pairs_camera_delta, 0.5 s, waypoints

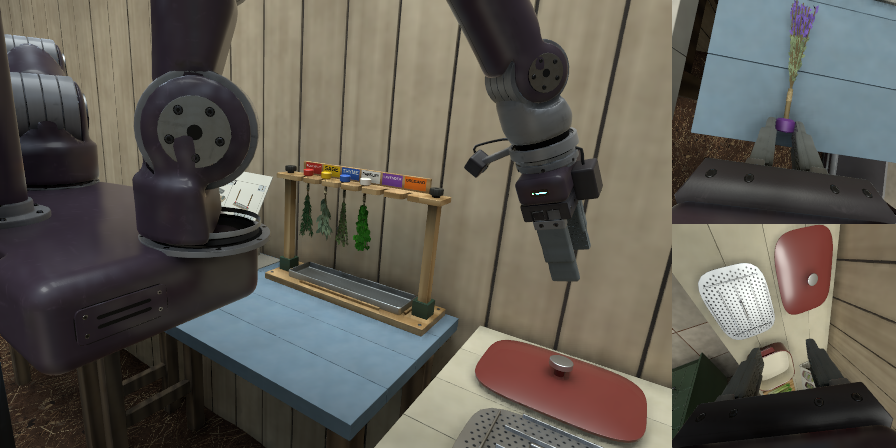R 286 38 512, 38 87 30, 57 -48 66, 60. L -669 111 1138, 20 80 57, 80 20 -56, 25. Base. Camera 1277, 5 -96 -26

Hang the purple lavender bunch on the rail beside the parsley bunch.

R: position x=+0 y=+0 z=+0 | L: position x=+25 y=-62 z=-25 rotation rx=-0.3 ry=-2.8 rz=-3.1 grip=-7 | base forward=+0 left=+0 turn_left=+0.0
